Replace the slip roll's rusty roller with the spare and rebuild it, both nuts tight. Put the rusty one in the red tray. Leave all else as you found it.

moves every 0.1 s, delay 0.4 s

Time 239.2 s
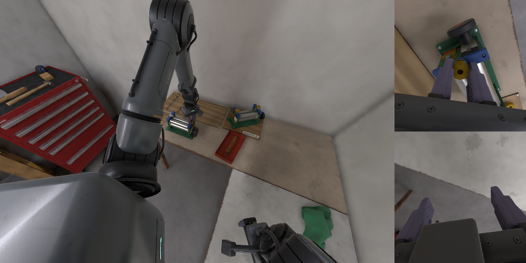C552 R541630241500600499514499401094e542513181 L493660393500600500408500460025e488524353 E582552

hold
hold
L500500500500478500500
L500500500500455500500
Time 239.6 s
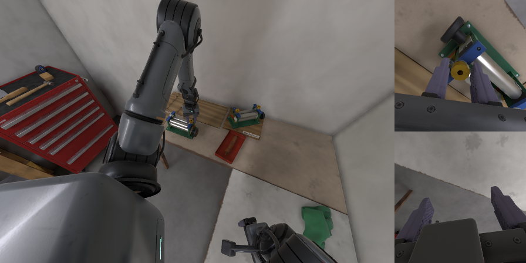C552 R541630241500600499514499401094e542513181 L493660393500600500401500486035e491524352 E582552

L500500500500447500500
L500500500500448500500
L500500500500448500500e481501505
L500500500500447500500
L500500500500447500500
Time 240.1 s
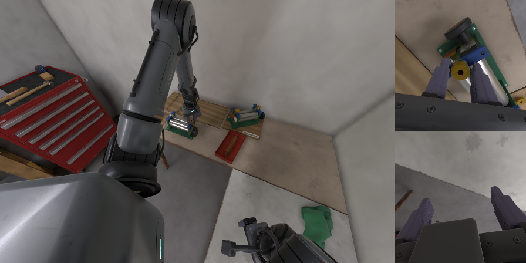C552 R541630241500600499514499401094e542513181 L493660393500600500411500454035e487524354 E582552

L500500500500447500500
L500500500500447500500
L500500500500447500500e484504504
L500500500500447500500
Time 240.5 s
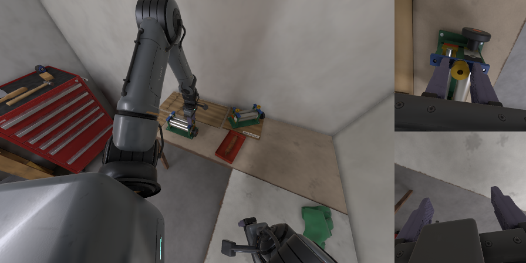C552 R541630241500600499514499401094e542513181 L493660393500600500471500404035e477524356 E582552

L500500500500447500500
L500500500500448500500
L500500500500448500500
L500500500500447500500
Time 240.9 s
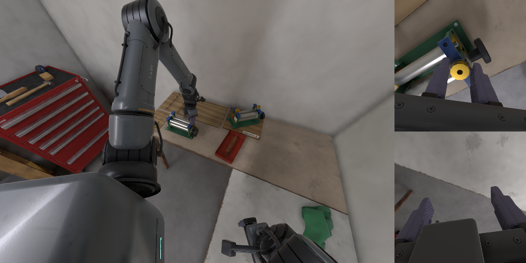C552 R541630241500600499514499401094e542513181 L493660393501600500549500413035e469525358 E582552

L500500500500447500500
L500500500499447500500
L500500500499447500500e489508503
L500500500500447501500
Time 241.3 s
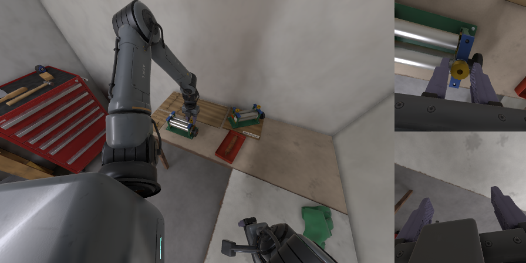C552 R541630241500600499514499401094e542513181 L493660393501600500597500474035e460528360 E582552

L500500500500447501500
L500500500500447500500
L499500500500448500500
L500500500500448500500
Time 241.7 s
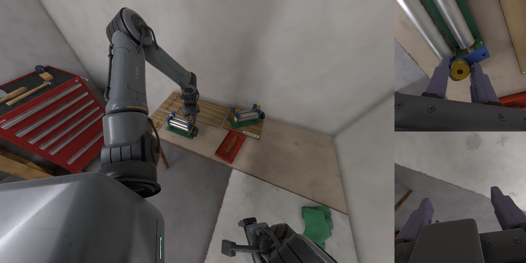C552 R541630241500600499514499401094e542513181 L493660393501600500585499552035e454532362 E582552

L500500500500447500500
L500500500500447500500
L500501500500447500500
L500500500500447500500
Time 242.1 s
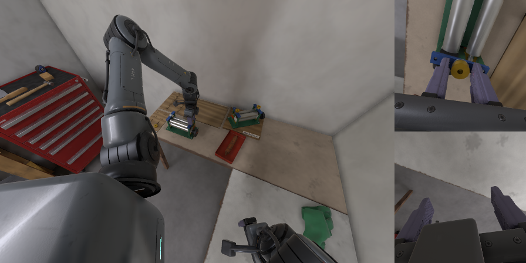C552 R541630241500600499514499401094e542513181 L493660393500600500522500598035e449536363 E582552

L500500500500447500500
L500500500500447500500
L500500500499451500500
L500500500500470500500
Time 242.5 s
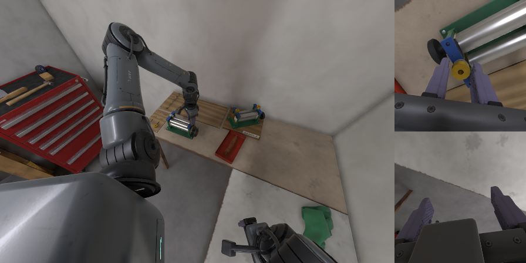C552 R541630241500600499514499401094e542513181 L493660393500600500445500583035e445540364 E582552

L500500500500489500500
hold
L500500500500500500465
hold
